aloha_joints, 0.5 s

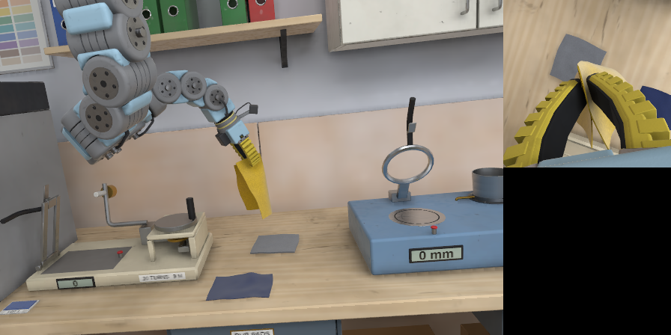R joints -85 4 -30 34 -77 -30 2, 234 455 293, 36 30 -88, 64 -77 0, 5. Torso joints 528. Base. Camera 507 -645 517, -24 95 -21, 97 22 -11
[-1.486, 0.070, -0.525, 0.585, -1.346, -0.531, 0.027, 0.05, 0.528, 0.000, 0.000, 0.000]

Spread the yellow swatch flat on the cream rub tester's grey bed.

[-1.854, 0.057, -0.496, 0.618, -1.323, -0.551, -0.028, 0.07, 0.528, 0.000, 0.000, 0.000]
